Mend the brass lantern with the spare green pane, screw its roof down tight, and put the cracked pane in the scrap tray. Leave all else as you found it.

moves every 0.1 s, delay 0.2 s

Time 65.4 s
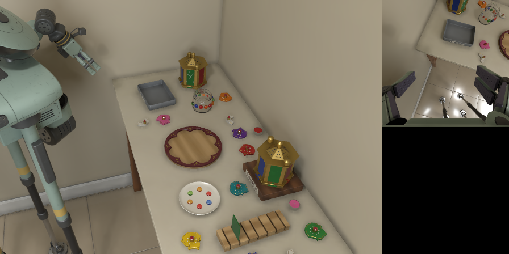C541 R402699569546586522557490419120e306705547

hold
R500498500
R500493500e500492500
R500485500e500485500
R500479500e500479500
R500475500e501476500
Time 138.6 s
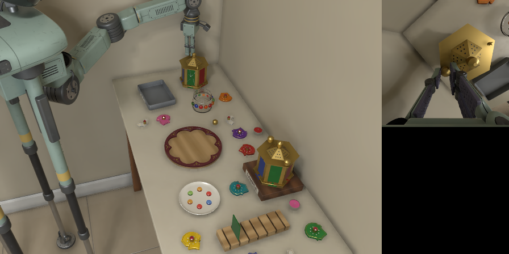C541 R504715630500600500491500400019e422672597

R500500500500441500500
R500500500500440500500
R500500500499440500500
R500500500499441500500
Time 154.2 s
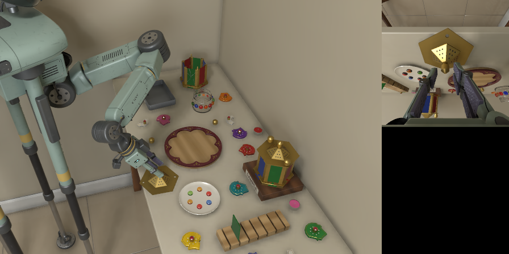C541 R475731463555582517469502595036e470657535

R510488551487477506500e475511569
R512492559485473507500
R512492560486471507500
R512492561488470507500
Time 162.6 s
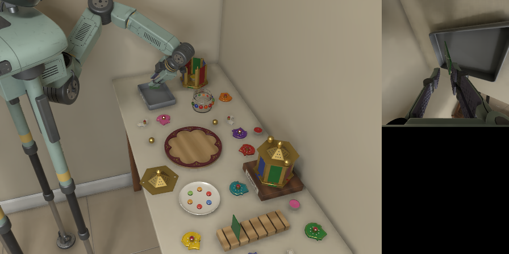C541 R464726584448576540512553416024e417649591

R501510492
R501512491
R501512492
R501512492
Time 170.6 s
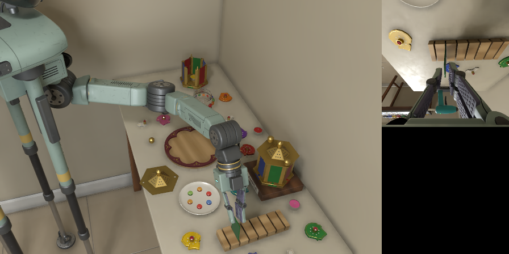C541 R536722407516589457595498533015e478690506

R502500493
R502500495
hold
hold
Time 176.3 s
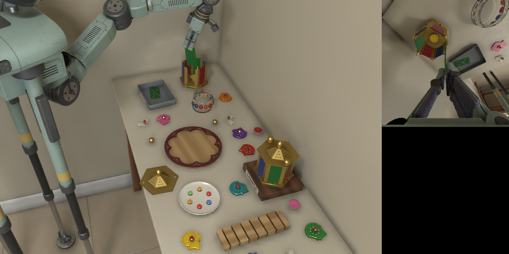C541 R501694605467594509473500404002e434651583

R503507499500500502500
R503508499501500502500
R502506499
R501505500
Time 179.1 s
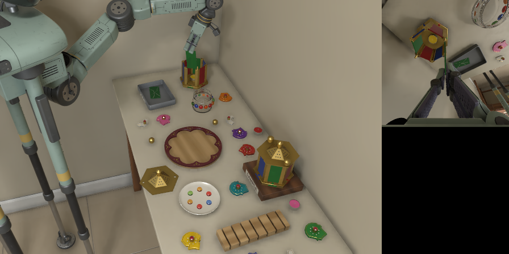C541 R502698605464593509472499404002e436651582

R502503500501500502500
R502503499501500503500
R502503499
R501504500500500502500
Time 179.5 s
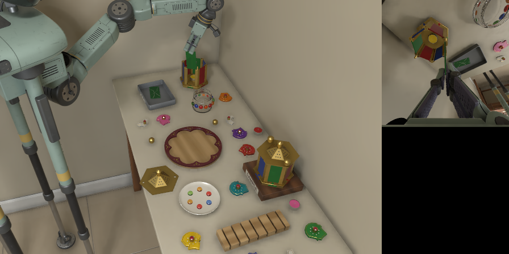C541 R503698605462592510473499404002e438652581

hold
hold
R499498500499500498500
R498492500499500497500
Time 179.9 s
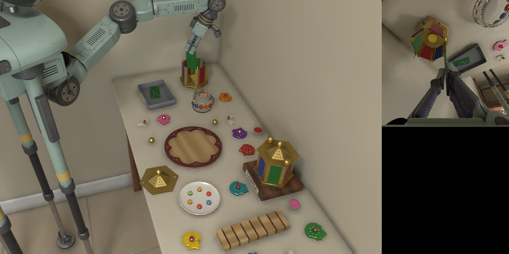C541 R503698605461591510473499404002e439653580

R498491501
R500496500500500499500
hold
hold
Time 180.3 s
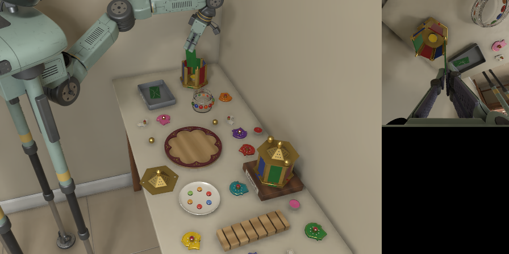C541 R502696605464593509473499404002e437651581

R500501500
R500503500499500500500
R500505500
R500505500
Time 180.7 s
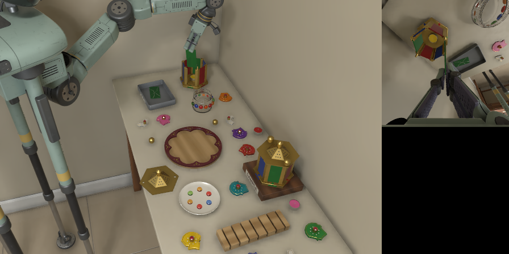C541 R502697605463593508473498404002e437651581

R499503500
R499502501
R500501500
R501502500501500501500
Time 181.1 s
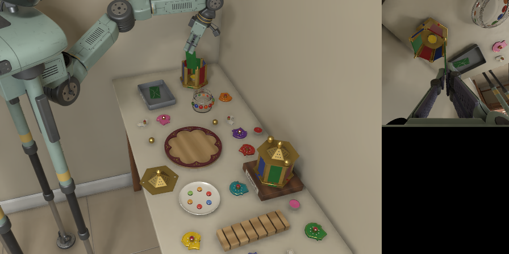C541 R502698605463593508473498404002e437652582

R502503499501500502500
R502503499501500503500e508500494
R502504500
hold
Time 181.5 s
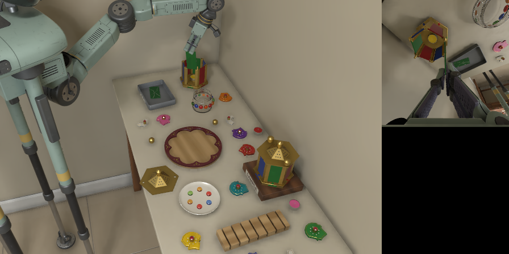C541 R503698605461592509473498404002e439652580

hold
R499498500499500498500
R498492500499500497500
R498491501499500497500
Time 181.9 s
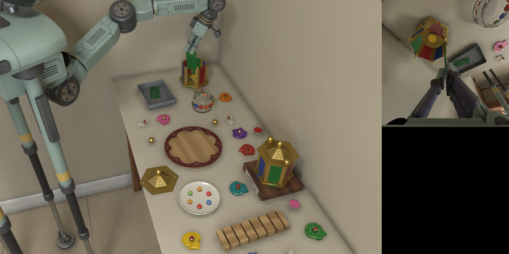C541 R503698605462592509473498404002e439652580

R500496500
hold
hold
R500501499
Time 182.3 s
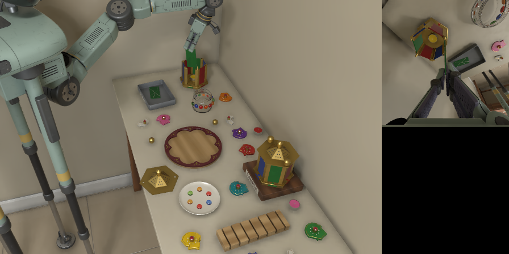C541 R502696605464593508473498404002e437650581

R500503499
R501504500
R501504500
R500503500
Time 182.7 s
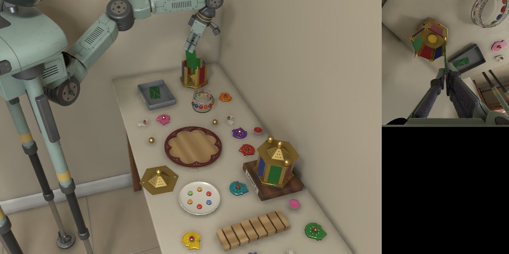C541 R502697605464593508473498404002e437651581

R499502500
R500502500500500501500
R501502500
R502504500500501502500
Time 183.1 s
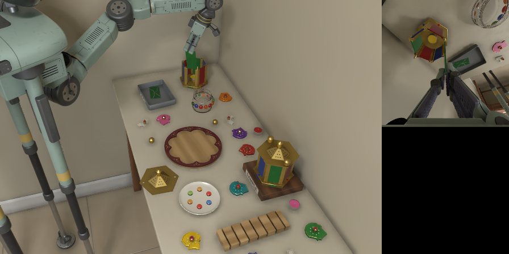C541 R502698605463593508473498404002e437651581

R502504500500500502500
R501504500501500502500
hold
hold
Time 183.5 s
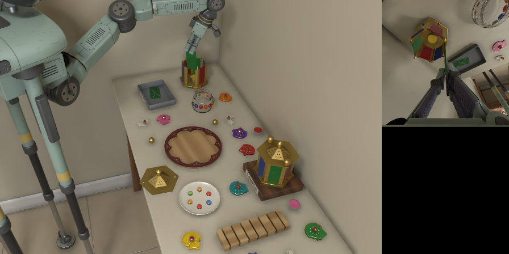C541 R503698605461592509473498404002e439652580

hold
R499498500499500499500
R498492501499500497500
R499491501
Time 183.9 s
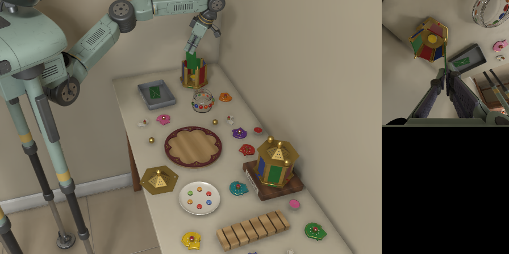C541 R503698605462592509472498404002e438652580

hold
hold
hold
R500502499499500500500
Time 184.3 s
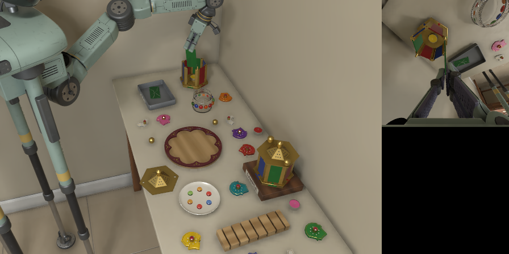C541 R502696605463593509472498404002e437650580

R500503499499500501500
R500504500500500502500
R500505501
R500504500
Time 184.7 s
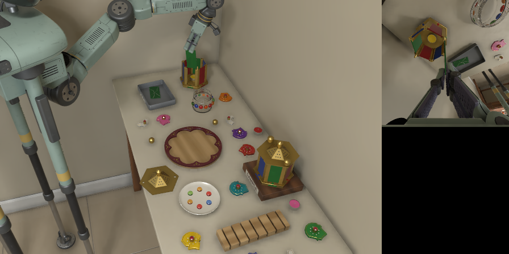C541 R502697605462592508473497404002e438651580

R500502500
R500502500500500501500
R501503500501500502500
R502503499501500502500e507499494
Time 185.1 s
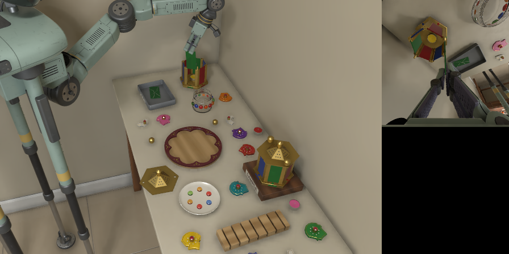C541 R502698605461592508473497404002e438652580

R502502499501500502500e507497493
R501501500
hold
hold
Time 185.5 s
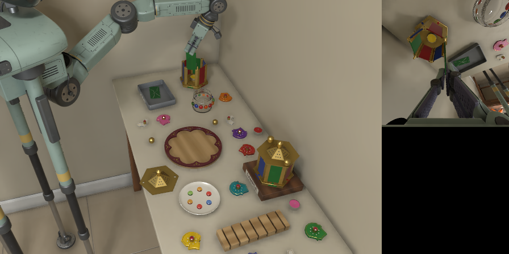C541 R503700605459591510473498404002e441652578

R502505499500500502500
R504510498501500504500e513504492
R504518499501500504500e511506494
R502523499501500502500e506507500
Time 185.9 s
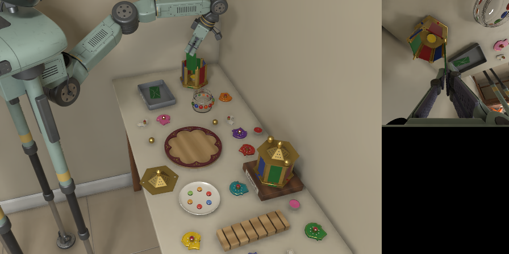C541 R504702605456589510473497404002e443653577

R501528500
R501529500500500500500
R501526499
R501522500
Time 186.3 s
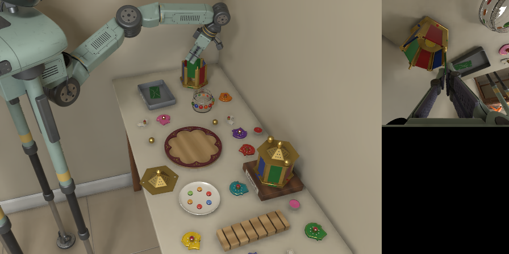C541 R504713604454588511473498404001e445657578

R501515500
R501509499
R501504499
hold
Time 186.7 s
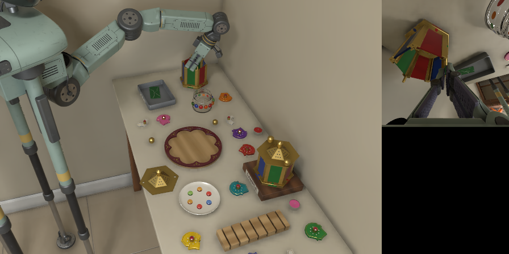C541 R504720604454588511473498404002e445660579

hold
R501500500499500500511
hold
hold
hold
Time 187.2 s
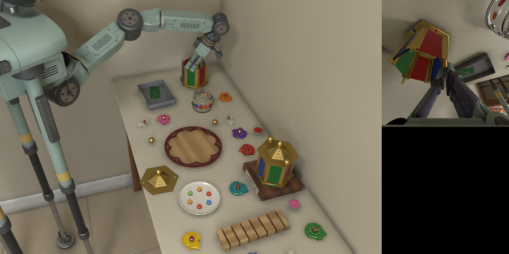C541 R505720604454588510473497404006e445660579

hold
R500500500
hold
hold
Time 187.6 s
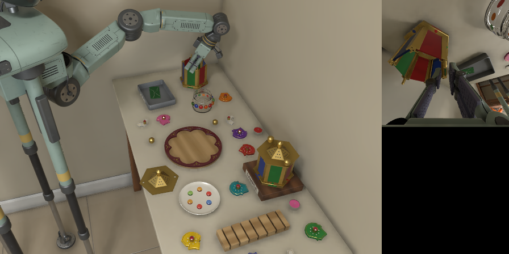C541 R505720604454588510473497404017e445660579

R500493500
R499485498500501499500
R497480487498506498500
R494483475494513496503
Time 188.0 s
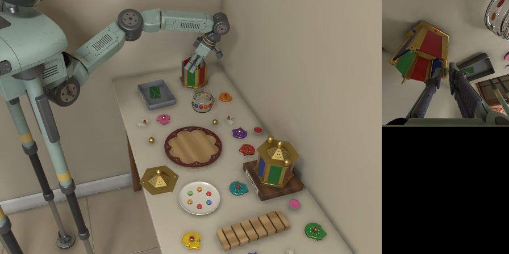C541 R505718604454588510473497404017e444658579

R491492458490521493500
R487502444488528491504
R485507438489532491500e463494519
R485507436489533491500e469508521
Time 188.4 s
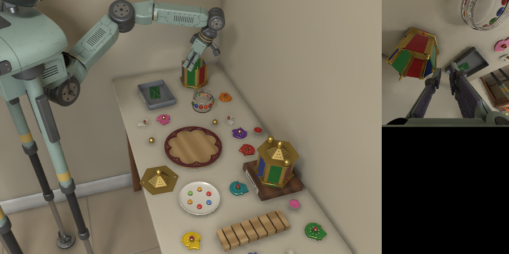C541 R501713591464593511450491414021e431649583

R486507436490534490500e477516520
R486507435492535490504e484522518
R486507436494534490500e491519512
R486508436496534490503
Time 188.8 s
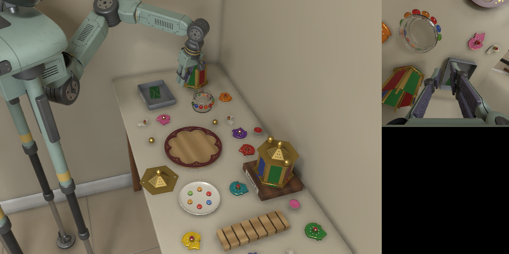C541 R495716563484598512414491451022e421654592

R486507436498535491500
R486507435500535491500
R486507435501535490500
R486507437503535490503
